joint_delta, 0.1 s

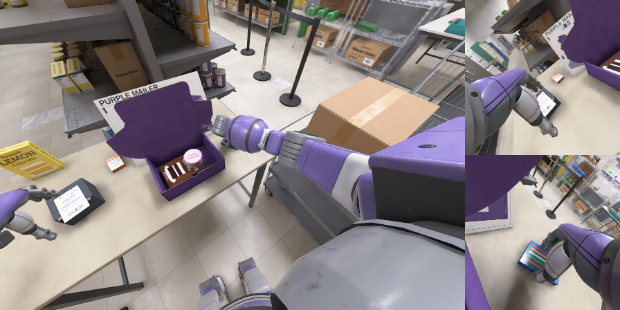R joints 57 21 -61 58 12 -71 89, 575 -224 816, 0 0 -100, 69 -73 0, 55, tips 15 11 124, 21 81 125, 4 81 125, -13 80 122. L joints 50 97 -65 136 26 -46 76, 362 340 1019, 14 2 -99, -99 -9 -14, 92, tips 15 7 124, 21 -100 125, 4 -100 125, -12 -101 122. Torso joints 523. Base. Camera 90 -28 1410, 54 -23 -81, -39 -92 0

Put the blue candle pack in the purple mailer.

R506530505572514450496486t500512499i500493499m500497500r500499500 L500501500501500500500500t500501500i500500500m500500500r500500500
